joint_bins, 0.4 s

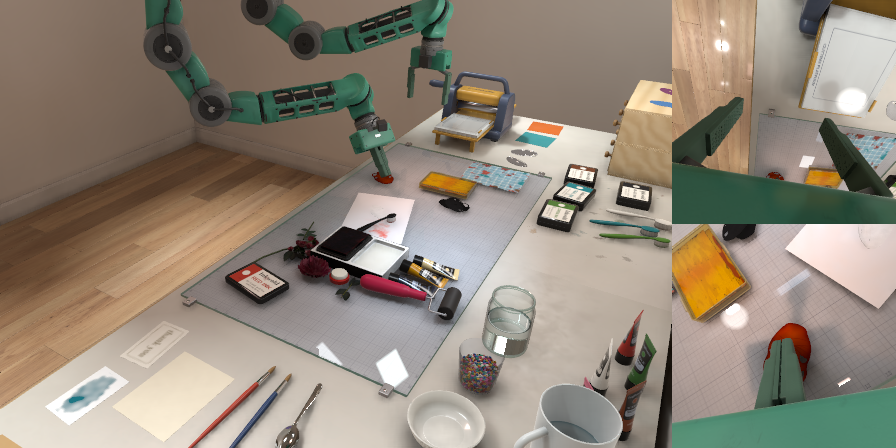R joints -48 -5 21 79 117 98 39, 430 50 1, 55 -19 -81, -34 -94 0, 0. L joints 21 -34 76 69 57 -143 122, 387 379 133, 1 -1 -100, 100 -7 1, 104. Torso joints 368. Base. Camera 1014 -1173 624, -45 74 -49, 85 53 2

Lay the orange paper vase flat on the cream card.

128 109 130 147 158 96 89 0 128 128 128 128 128 128 128 255 128 128 128 128
